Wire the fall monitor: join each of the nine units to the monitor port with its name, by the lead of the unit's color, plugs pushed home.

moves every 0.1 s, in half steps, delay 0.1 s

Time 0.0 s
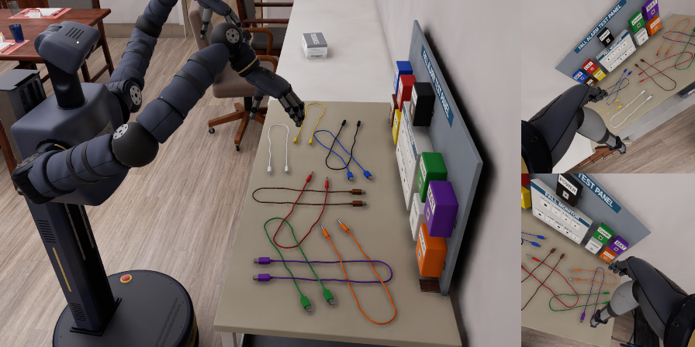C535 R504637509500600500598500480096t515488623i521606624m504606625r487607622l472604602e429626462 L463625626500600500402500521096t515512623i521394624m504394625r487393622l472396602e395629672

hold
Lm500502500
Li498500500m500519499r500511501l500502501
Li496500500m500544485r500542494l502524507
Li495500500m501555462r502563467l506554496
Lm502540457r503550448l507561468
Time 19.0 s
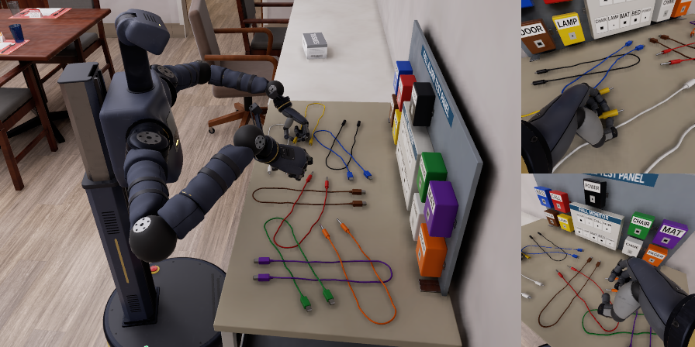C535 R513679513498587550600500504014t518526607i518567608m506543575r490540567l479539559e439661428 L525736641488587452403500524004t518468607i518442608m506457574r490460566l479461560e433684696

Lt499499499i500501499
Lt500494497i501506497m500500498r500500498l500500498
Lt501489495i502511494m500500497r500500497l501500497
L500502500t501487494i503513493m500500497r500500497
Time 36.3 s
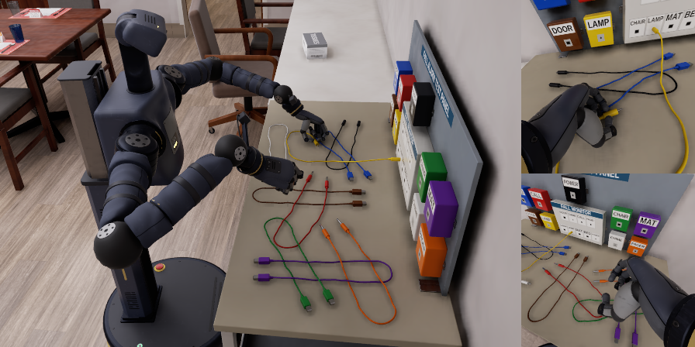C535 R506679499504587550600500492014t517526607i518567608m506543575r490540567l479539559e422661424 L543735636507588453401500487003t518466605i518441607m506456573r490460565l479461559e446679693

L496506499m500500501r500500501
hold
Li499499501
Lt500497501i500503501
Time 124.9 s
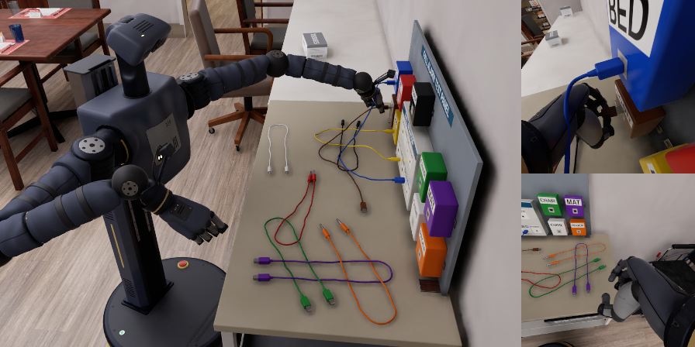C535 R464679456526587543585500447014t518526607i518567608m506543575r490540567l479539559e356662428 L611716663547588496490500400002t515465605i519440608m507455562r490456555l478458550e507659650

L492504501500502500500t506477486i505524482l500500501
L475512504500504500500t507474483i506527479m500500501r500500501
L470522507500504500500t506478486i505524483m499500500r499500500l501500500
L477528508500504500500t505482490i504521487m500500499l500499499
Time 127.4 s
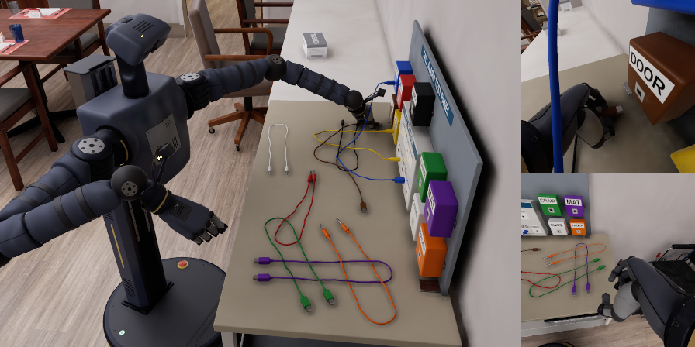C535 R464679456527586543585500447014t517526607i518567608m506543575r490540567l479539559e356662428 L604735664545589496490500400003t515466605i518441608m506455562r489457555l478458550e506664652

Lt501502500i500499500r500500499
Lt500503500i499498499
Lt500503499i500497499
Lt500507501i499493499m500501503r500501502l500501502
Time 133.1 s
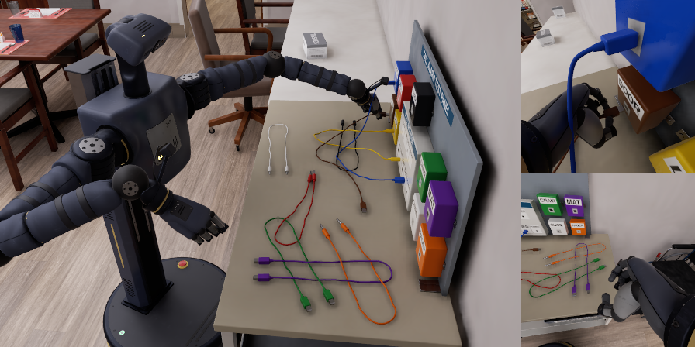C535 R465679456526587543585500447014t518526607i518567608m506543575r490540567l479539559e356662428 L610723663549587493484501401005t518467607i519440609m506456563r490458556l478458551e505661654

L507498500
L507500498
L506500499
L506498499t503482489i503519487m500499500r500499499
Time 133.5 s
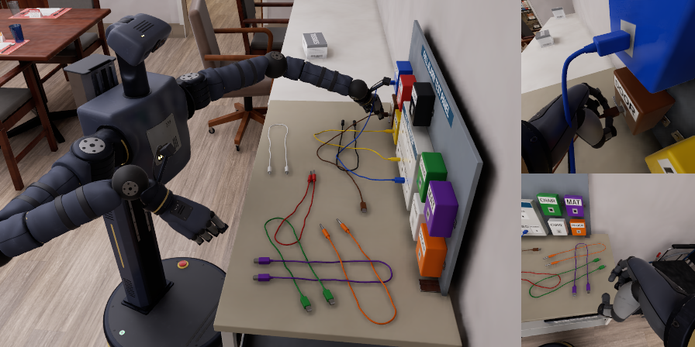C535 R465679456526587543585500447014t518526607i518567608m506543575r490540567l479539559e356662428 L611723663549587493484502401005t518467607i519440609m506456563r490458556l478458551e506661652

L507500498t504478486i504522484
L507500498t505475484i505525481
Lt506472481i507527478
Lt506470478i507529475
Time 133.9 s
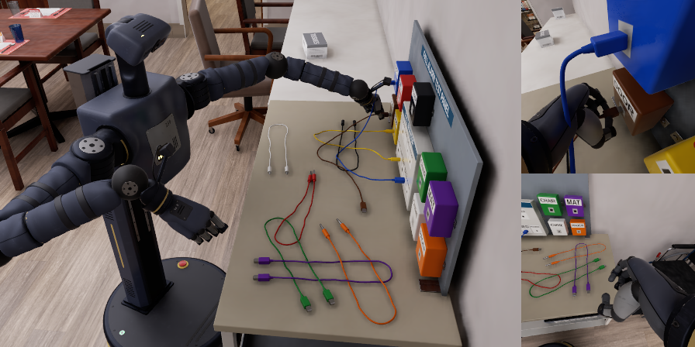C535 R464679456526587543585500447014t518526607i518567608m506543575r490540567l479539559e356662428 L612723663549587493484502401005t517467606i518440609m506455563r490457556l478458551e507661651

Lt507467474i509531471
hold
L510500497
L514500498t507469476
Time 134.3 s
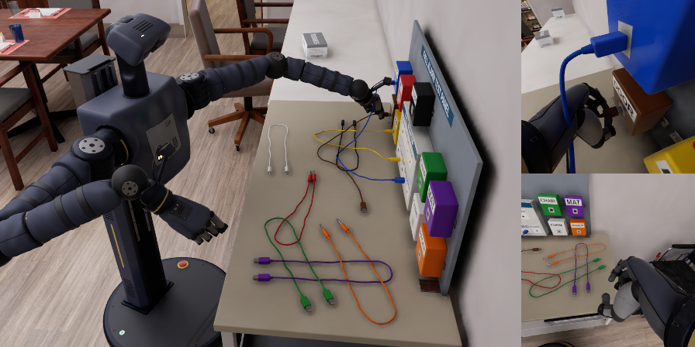C535 R464679456526587543585500447014t518526607i518567608m506543575r490540567l479539559e356662428 L612723663550587493484502401004t516466606i518438609m506455563r490457556l478458551e507661651

L518500496
L519500494
L516500495
L515500496
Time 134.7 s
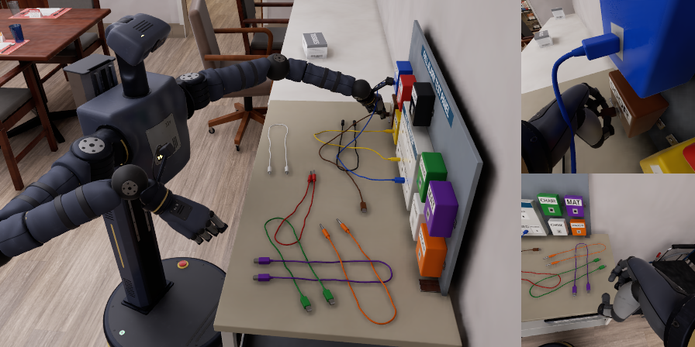C535 R464679456526587543585500447014t518526607i518567608m506543575r490540567l479539559e356662428 L614723663550587493484502401003t515464605i517437609m506455563r490457556l478458551e509662648

L515500496t508472478i509534470
L514500498
L511500498
hold
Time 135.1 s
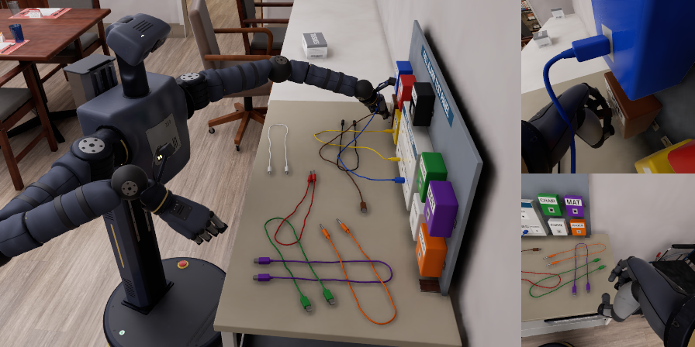C535 R464679456527586543585500447014t518526607i518567608m506543575r490540567l479539559e356662428 L616723662550587493484502401003t515464605i518437609m506455563r490457556l478458551e510663646

hold
hold
L503498500
Lt506477485i507528480
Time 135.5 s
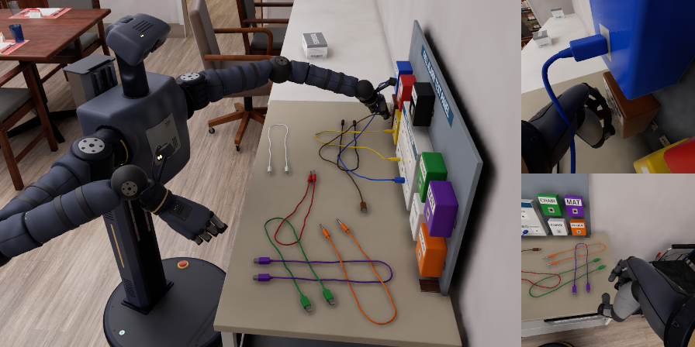C535 R464679456527586543585500447014t518526607i518567608m506543575r490540567l479539559e356662428 L616723662550587493484502401004t516464606i518437609m506455563r490457556l478458551e510663645

L501500498t502491496i502511495
Lt500501500i500499500
L501500498t500502500i500497500
hold
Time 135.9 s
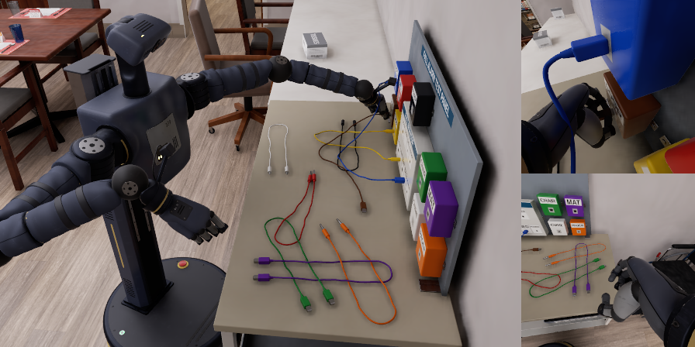C535 R464679456526587543585500447014t518526607i518567608m506543575r490540567l479539559e356662428 L616723662550587493484502401004t516465606i518438609m506455563r490457556l478458551e510663646

hold
L497500500
L480500503500498500500
L464500505
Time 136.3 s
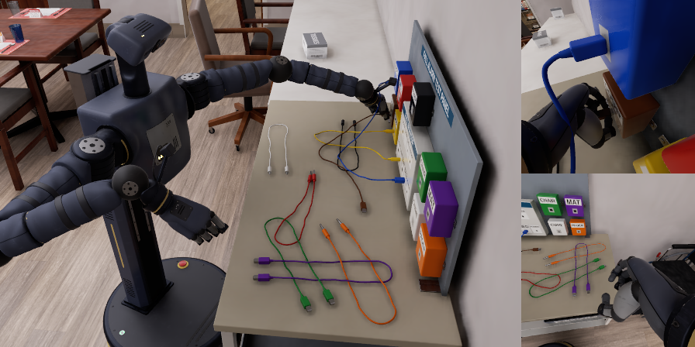C535 R465679456526587543585500447014t518526607i518567608m506543575r490540567l479539559e356662428 L616723662550587493484501401007t516467606i518435609m506455563r490457556l478458551e510663646

L457500508500496500500
L464500505500496500500
L480502503t500502500m500500501r500500501l500500501
L494502501i500501499m500501505r500501504l500501504
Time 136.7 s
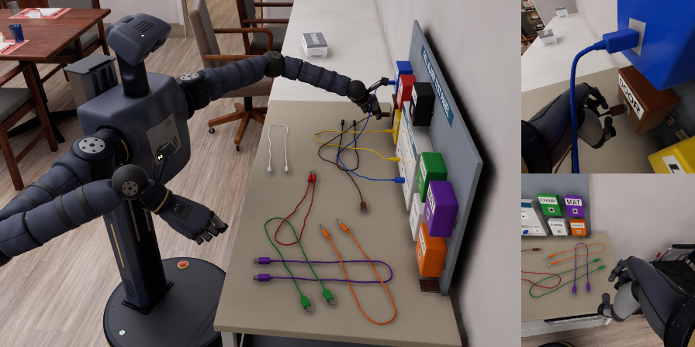C535 R464679456526587543585500447014t518526607i518567608m506543575r490540567l479539559e356662428 L608723663550586495486502401007t516467606i518435609m506455563r490457556l478458551e504661654

Lt501502500i500502499m500502507r500503505l501503504
Lt501496500i500505499m500501510r500502509l501502508
Li501506500
Li501505500m500500504
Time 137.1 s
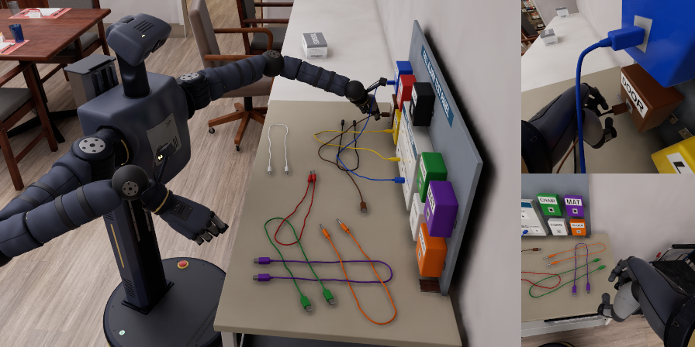C535 R465679456526587543585500447014t518526607i518567608m506543575r490540567l479539559e356662428 L608723663550586495487502401006t517468606i518437608m506457570r490460562l479461556e504661655

Li500505500
Li500505500
Lt500499501i500505500
Lt500498500i501506499
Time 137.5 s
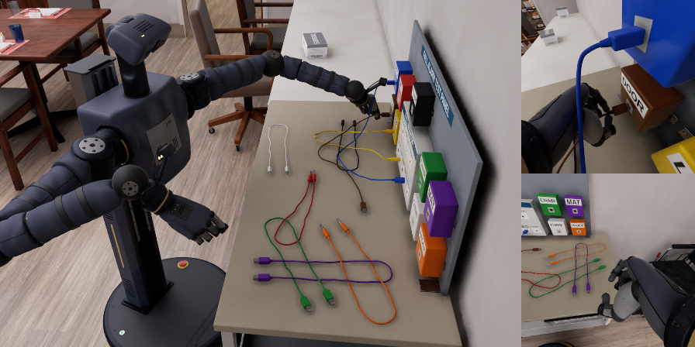C535 R465679456526587543585500447014t518526607i518567608m506543575r490540567l479539559e356662428 L608723663550587495487502401000t517464606i518443608m506457574r490460566l479461560e504661655

Lt500497500i500500499
Lt500497500
L506500499t501497498i501505498l500500499
L510500500i501506498m500500499r500500499
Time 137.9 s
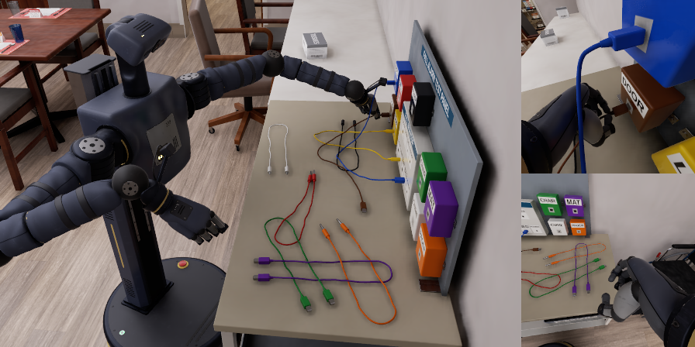C535 R465679456526587543585500447014t518526607i518567608m506543575r490540567l479539559e356662428 L608723663550587495487502401000t517462607i519445608m506457574r490460566l479461560e504661655

L512500497t501498498m500500498r500500498l500500498
L514502495t501496498i501506497m500500497
L514502495r500500498l501500498
L516502495t501494497i501507496
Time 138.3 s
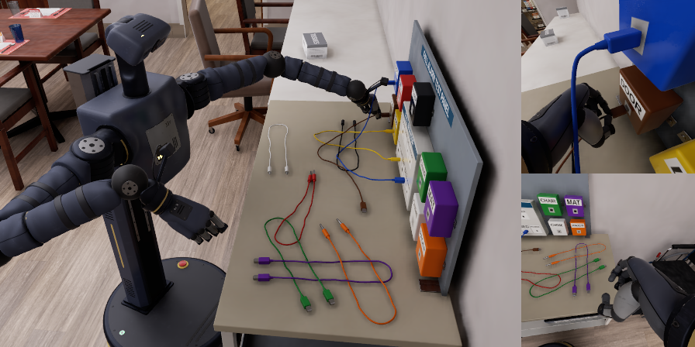C535 R464679456526587543585500447014t518526607i518567608m506543575r490540567l479539559e356662428 L609723664550587495487502401000t517463606i519446608m506456572r490460564l478461558e505662653

L519502492m500500499
L522502491t502493497i502508496r500499499
L525504486t502492496
L526504485
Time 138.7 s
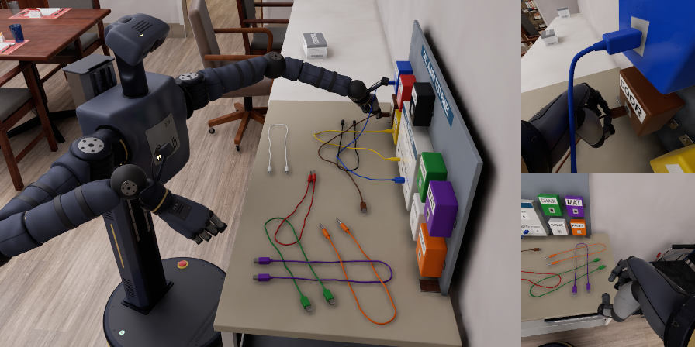C535 R464679456527586543585500447014t518526607i518567608m506543575r490540567l479539559e356662428 L610724665550587496488502401000t516464606i519447608m506456571r490460563l479461557e506662652

R507502498 L529502482t502490495i500509496m500500499r500500499l500500499
hold
R507504498 Lt503488495i501509496
hold
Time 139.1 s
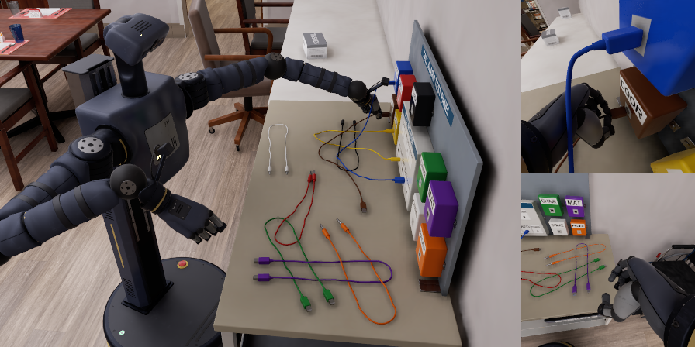C535 R464679456527586543585500447014t518526607i518567608m506543575r490540567l479539559e356662428 L610724665550587496488502401000t516464606i519447606m507456570r490459562l479461556e507663651

Lt503488494i502510495
hold
Lt503487493i502512495m500500499l500499499
L526500482
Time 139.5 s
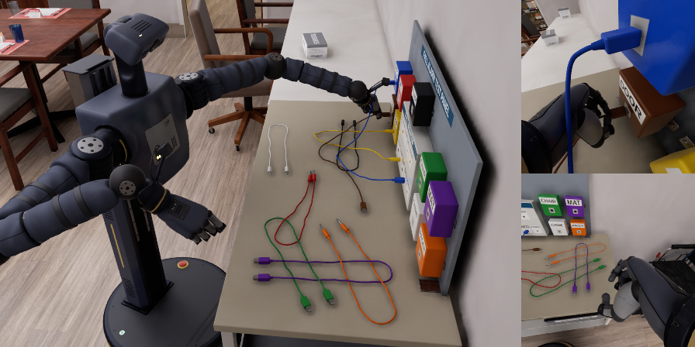C535 R463679456527586543585500447014t518526607i518567608m506543575r490540567l479539559e356662428 L610724665550587496488502401000t515463606i519447606m507456570r490459562l479461556e507663651

R510502500 L525502484t504486492i503513493r500499499
L525502484
L526502482t504485491m500500499
L527500480t504484491i503514492r500500499
L531500478
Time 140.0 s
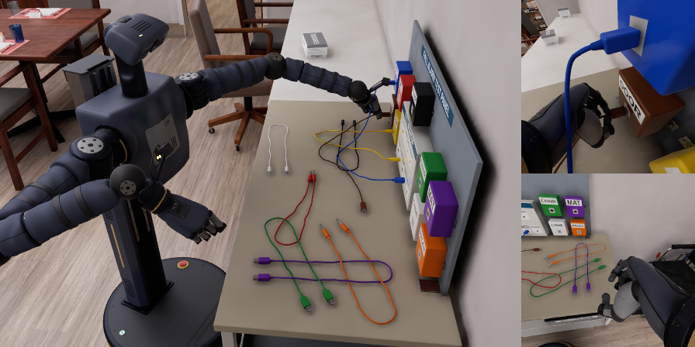C535 R464679456527586543585500447014t518526607i518567608m506543575r490540567l479539559e356662428 L610724665550587496488502401000t515463606i519447606m507456569r490459561l478460555e507663651

L534500478t504483490i503515491
R510504497 L537500478
L538500476t504482489i503516491l501500499
hold
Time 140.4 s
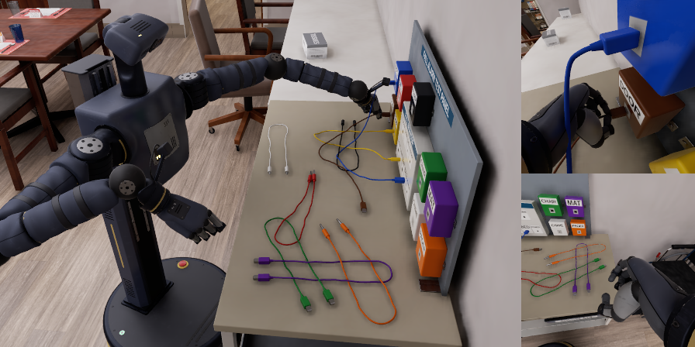C535 R463679456527586543585500447014t518526607i518567608m506543575r490540567l479539559e356662428 L610724665550587496489502401000t515463606i519447606m507456568r490459560l478460555e507663650

L538500479t505481488i504517490m500500499r500500499
R510504497 L540500477
Lt505480487i504518489
hold
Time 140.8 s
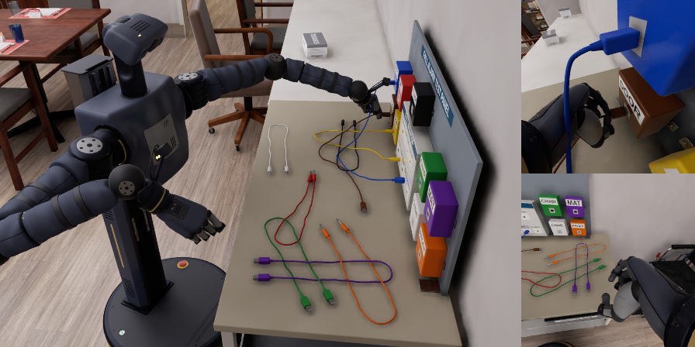C535 R463679456527586543585500447014t518526607i518567608m506543575r490540567l479539559e356662428 L610724665550587497489502401000t515463606i519447606m507456567r490459560l479460554e507663650

L539500474t505479486i504519488
L539498474
L539498472t505478485i504520487m500499499
hold
L536502472t506477484i505521485r500499499l500500499
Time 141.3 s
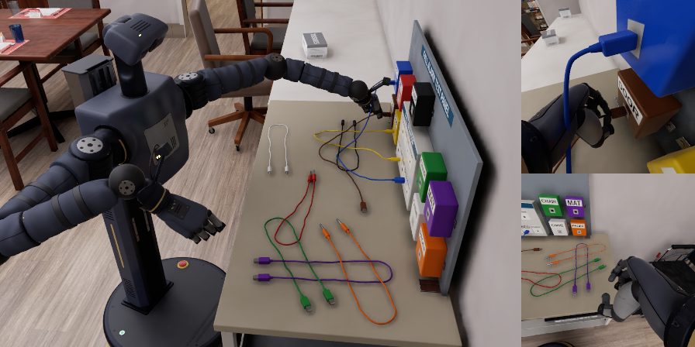C535 R463678456527586543585500447014t518526607i518567608m506543575r490540567l479539559e356662428 L611723664550587497489502401000t515463606i519447606m507456567r490459560l479460554e507663650

hold
L535500474t506476483m500500499
hold
Lt506475482i505522484l500499500
hold
Lt506474481i505523483r499500499
Re500500500 L526500479e510492483
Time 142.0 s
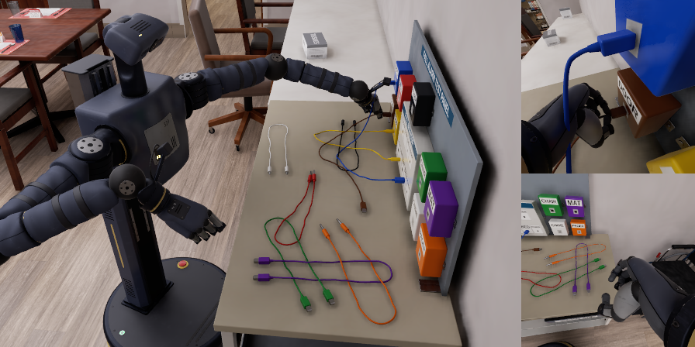C535 R463679456527586543585500447014t518526607i518567608m506543575r490540567l479539559e356662428 L611723664550587497489502401000t515463606i519447606m507455565r490458559l478459553e508663649

L510500493500502500500t507473480i506524482l500500499
L503500500t506476482i505521484l501500500
L502500497502500501500t504487491i502510493m500500502r500501502l500500502
R504500501 L502500497t503502498i500495499m500503505r500501504l501502505
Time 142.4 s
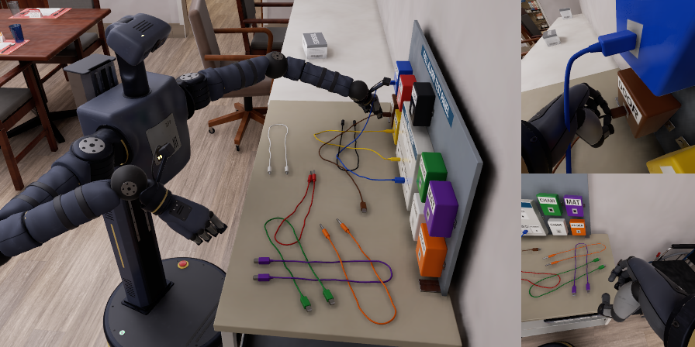C535 R464679456527587543585500447014t518526607i518567608m506543575r490540567l479539559e356662428 L611723664550586497489503401000t515463606i519447607m507455565r490458558l478459553e507661651

L504500498t502508501i498489501m500501504l500501503
L504500501t502510502i498488501m499500506l500500502
R503500500 L502498501t502510503i498489502m499499505r500500502l500500502
R502500501 Lt502507501i499497500m500500502
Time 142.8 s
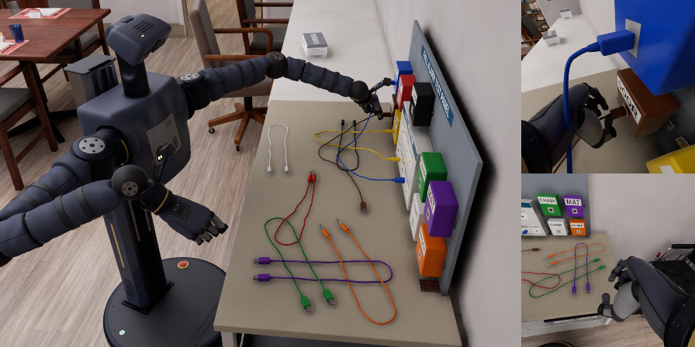C535 R464679456527587543585500447014t518526607i518567608m506543575r490540567l479539559e356662428 L611723664550586497489503401008t516469606i518436607m506457572r490459562l478460557e507661651

L501500498i500501500m500500501r500500502
L491488498m500500501r500500502l501500501
R498500499 L469464502t500499500
L449436505500506500500t500497500i500501500
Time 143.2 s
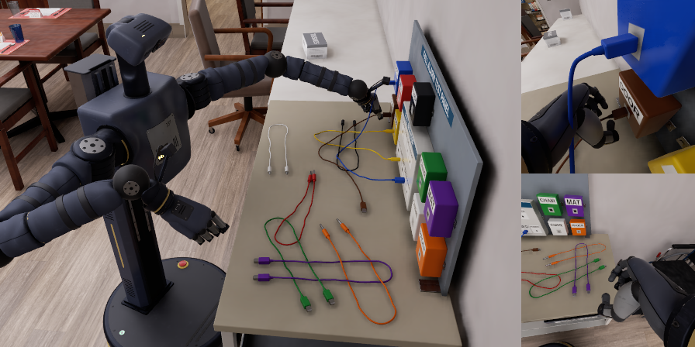C535 R465679456526587543585500447014t518526607i518567608m506543575r490540567l479539559e356662428 L609721664550587497489503401014t518475607i517435608m506457574r490459565l478460559e506661652

L442412504498518499500t499496500r500501501l500501501
R497500500 L451394496498528499500t499500500i499498500
R498500499 L465384486500532500500i500498500
L477382470499534502500i500498500
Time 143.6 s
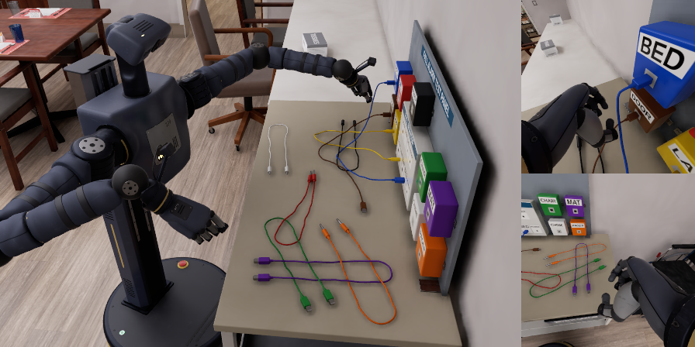C535 R464679456526587543585500447014t518526607i518567608m506543575r490540567l479539559e356662428 L598701664550586489475502403012t517472607i517434608m506457574r490460566l478461560e492658667

L485388454499534502500
L485416429500534500500
L481460401500534500500
L478500386500534500500
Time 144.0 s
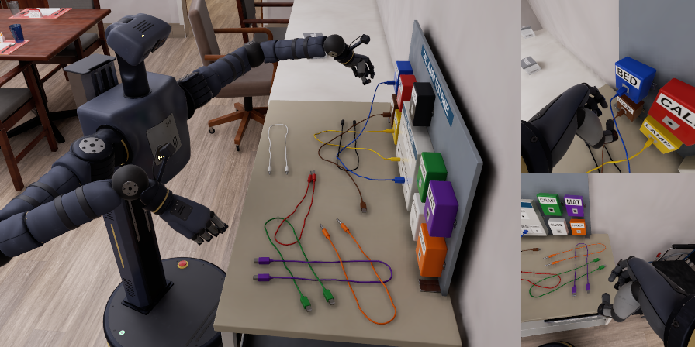C535 R464679456526587543585500447014t518526607i518567608m506543575r490540567l479539559e356662428 L594681651545586477451502413014t517473607i517433608m506457574r490460566l478461560e487658671

L476526382498536499500
L476538382497536500500
L476542385499534502500e509494492
L476542385499534502500e515490486
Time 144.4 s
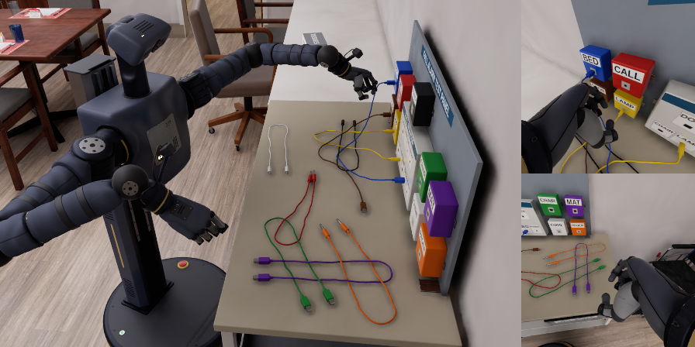C535 R465679456526587543585500447014t518526607i518567608m506543575r490540567l479539559e356662428 L588686625537586466430502428014t517473607i517433608m506457574r490460566l478461560e487658671

L476542385497534500500e519492484
L476542385497534500500e524488478
L477542383500534500500e530486473
L477540383500534500500
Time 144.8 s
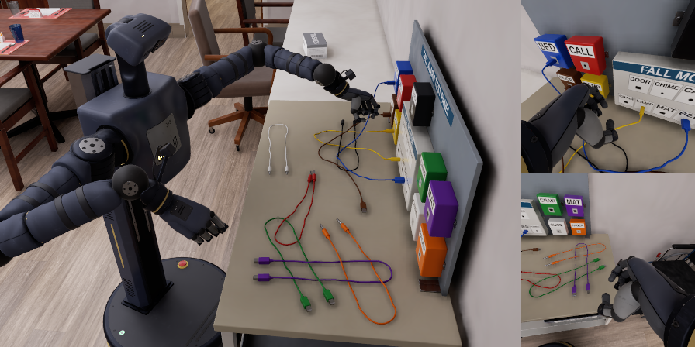C535 R465679456526587543585500447014t518526607i518567608m506543575r490540567l479539559e356662428 L583696599527586457414501448014t517473607i517433608m506457574r490460566l478461560e492656667

L477542383499536502500
L476540385497536500500
L476542385500534500500
L477542383500534500500e545492439
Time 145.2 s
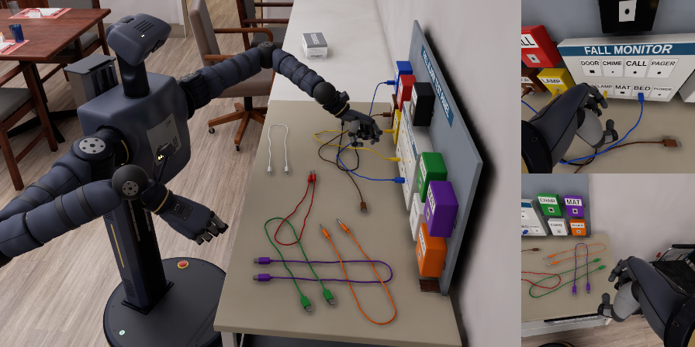C535 R465679456526587543585500447014t518526607i518567608m506543575r490540567l479539559e356662428 L577705574515586451404501472014t517473607i517433608m506457574r490460566l478461560e500654659

L479542384499534502500e546492432
L479546392499532502500
L480554403497530500500
L487556428498524499500
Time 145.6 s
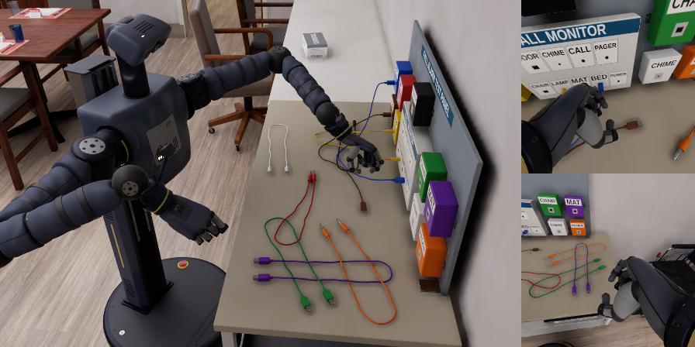C535 R465679456526587543585500447014t518526607i518567608m506543575r490540567l479539559e356662428 L572715549501586449400500497014t517473607i517433608m506457574r490460566l478461560e510654645

L495554464500514500500
L498542489500506500500
L498526499
L500510500
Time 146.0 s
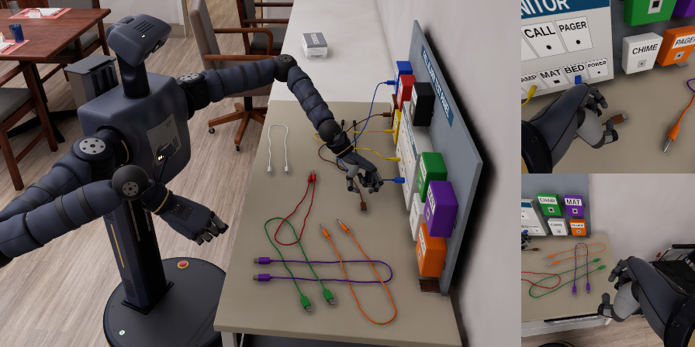C535 R465679456526587543585500447014t518526607i518567608m506543575r490540567l479539559e356662428 L571725541496586449400500507014t517473607i517433608m506457574r490460566l478461560e514658637

L500504500
hold
hold
hold
L499516492e506500485
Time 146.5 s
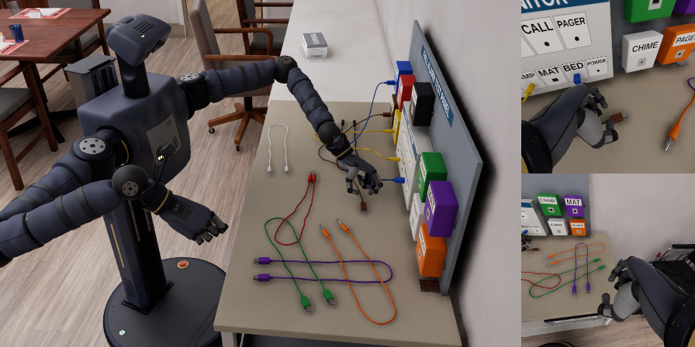C535 R465679456526587543585500447014t518526607i518567608m506543575r490540567l479539559e356662428 L571726541497586449400500507014t517473607i517433608m506457574r490460566l478461560e515659637

L500532483502498501500e510508477
L499538484e510518477
L499532492
L500524500501500498500
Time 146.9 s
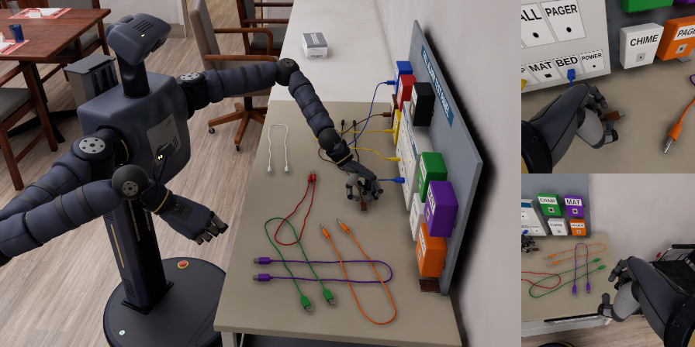C535 R465679456526587543585500447014t518526607i518567608m506543575r490540567l479539559e356662428 L571732538496586450400499506014t517473607i517433608m506457574r490460566l478461560e516661633

L500516500
L500510500
hold
L500502500
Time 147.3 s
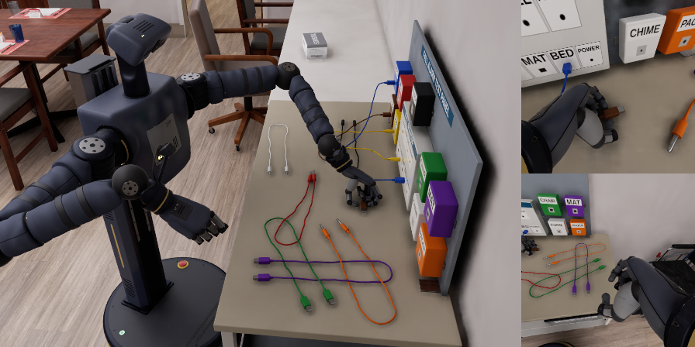C535 R465679456526587543585500447014t518526607i518567608m506543575r490540567l479539559e356662428 L571736538497587450400500506014t517473607i517433608m506457574r490460566l478461560e516664632

Lt500495500i500504500
Li500505500
Li500505500
Lt500498500i501505500
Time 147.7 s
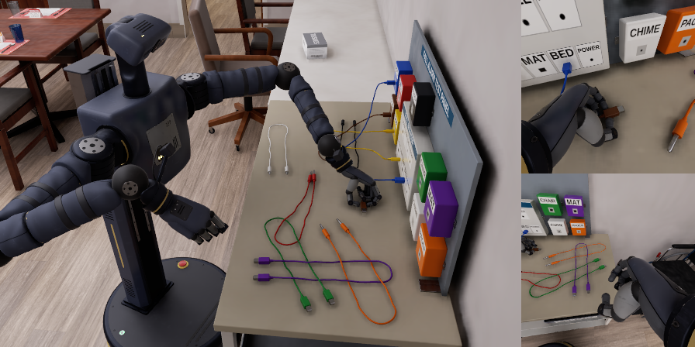C535 R464679456526587543585500447014t518526607i518567608m506543575r490540567l479539559e356662428 L571736538497587450400500506008t518469607i518436608m506457574r490460566l478461560e516664632

Li501505500
Lt500498500i501505500
Lt501490494i502512493m500500498r500500499l501499499
Lt503477485i505522483m500500497r500500497l501500497
